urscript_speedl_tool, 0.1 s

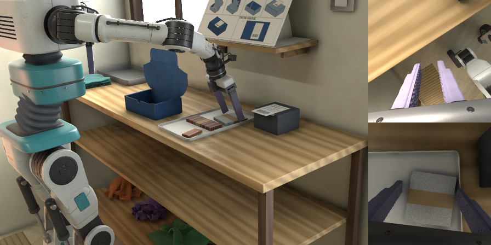R 153 520 1554, 31 94 16, 43 1 -90, 104. L -427 383 1850, -2 100 -2, 19 -1 -98, 32. Base. Camera 1350, -2 33 94, 100 6 0

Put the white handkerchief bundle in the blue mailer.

speedl(in_tool([-0.002, -0.060, 0.000, 0.00, 0.00, 0.00]), a=5) # right
rq_move(48) # right
speedl(in_tool([0.000, 0.000, 0.000, 0.00, 0.00, 0.00]), a=5) # left
rq_move(191) # left
set_base([0.000, 0.000, 0.00])
